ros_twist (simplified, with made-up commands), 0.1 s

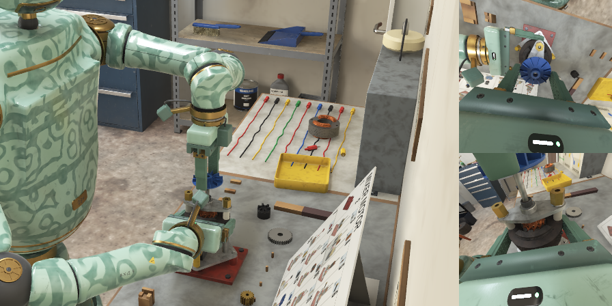R 449 9 107, -5 96 -29, 100 4 -1, 94. L 448 11 212, 0 -1 -100, -2 100 -1, 61. Base. Camera 818 -995 823, -27 84 -46, 95 32 2

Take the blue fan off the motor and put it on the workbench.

right_twist: {linear: {x: 0.000, y: 0.000, z: 0.000}, angular: {x: 0.00, y: 0.00, z: 0.00}}
right_gripper: {position: 0.074}
left_twist: {linear: {x: -0.072, y: 0.079, z: 0.023}, angular: {x: 0.00, y: 0.00, z: 0.00}}
left_gripper: {position: 0.044}
cmd_vel: {linear: {x: 0.000, y: 0.000}, angular: {z: 0.00}}
